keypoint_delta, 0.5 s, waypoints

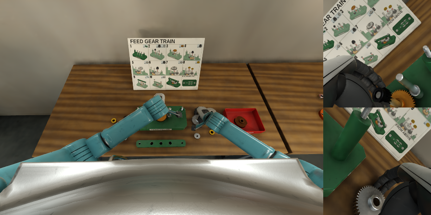R 206 682 313, 0 100 0, -1 0 100, 64, tips 15 7 124, 24 88 126, 6 85 125. L -7 581 326, 0 100 0, 1 0 -100, 21, tips 14 -27 124, 24 -63 125, 6 -63 126. Base. Camera 697, 0 87 50, 100 0 0

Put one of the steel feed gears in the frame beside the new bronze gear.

R500500500500499505500499496t500502500i500493500m501500500 L500548500499501515500501486t504482495i498513495m500505498 B500500500
